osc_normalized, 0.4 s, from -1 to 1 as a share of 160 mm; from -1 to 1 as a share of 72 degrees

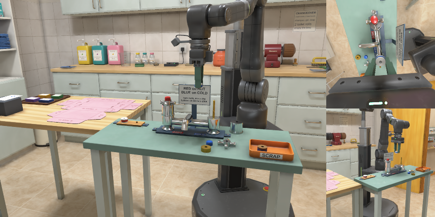R 347 -340 1007, -1 0 -100, -91 42 0, 27. Camera 1239 -562 1175, -96 10 -27, 11 99 -3

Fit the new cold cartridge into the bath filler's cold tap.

[0.151, 0.257, -0.156, 0.000, 0.000, 0.000, 0.71]
